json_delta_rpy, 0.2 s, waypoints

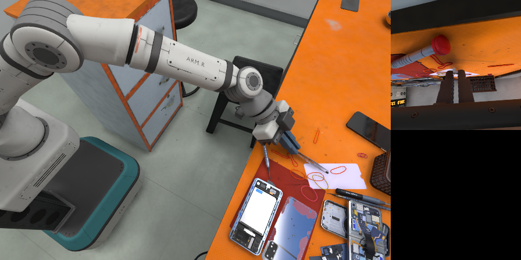R 383 -776 27, -8 -80 -59, 100 -10 -1, 6. Camera 78 -651 516, 41 23 -88, 48 -88 -1

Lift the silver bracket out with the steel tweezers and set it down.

{"arm": {"position": {"x": -1.0, "y": -3.6, "z": 13.3}, "grip": 0.07}}
